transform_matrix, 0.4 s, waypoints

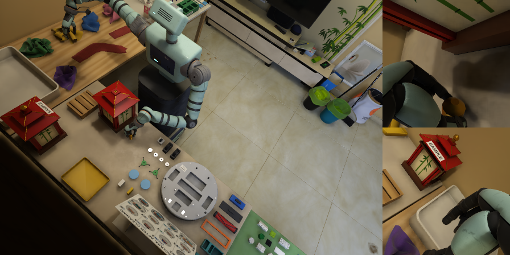R 358 -459 350, 0 0 -100, 98 20 0, 27, tips 13 12 104, 13 67 105, 5 37 62. L 471 103 28, 16 23 -96, -77 64 2, 14, tips 12 -20 105, 12 -55 105, 5 -38 52. Base. Camera 930 572 1320, -51 -15 -85, -59 78 22
right matrix: -0.201 0.980 0.000 0.358 0.980 0.201 0.000 -0.459 0.000 0.000 -1.000 0.350; gripper: 0.027; thumb: 0.013 0.012 0.104; index: 0.013 0.067 0.105; middle: 0.005 0.037 0.062
left matrix: -0.618 -0.769 0.161 0.471 -0.735 0.638 0.229 0.103 -0.279 0.024 -0.960 0.028; gripper: 0.014; thumb: 0.012 -0.020 0.105; index: 0.012 -0.055 0.105; middle: 0.005 -0.038 0.052
base: 0.000 0.000 0.000

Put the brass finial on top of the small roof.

right matrix: -0.201 0.980 0.001 0.358 0.980 0.201 -0.001 -0.459 -0.001 0.000 -1.000 0.350
left matrix: -0.658 -0.753 -0.032 0.476 -0.753 0.657 0.017 0.105 0.008 0.036 -0.999 0.033; gripper: 0.000; thumb: 0.014 -0.032 0.102; index: 0.015 -0.045 0.102; middle: 0.005 -0.037 0.053
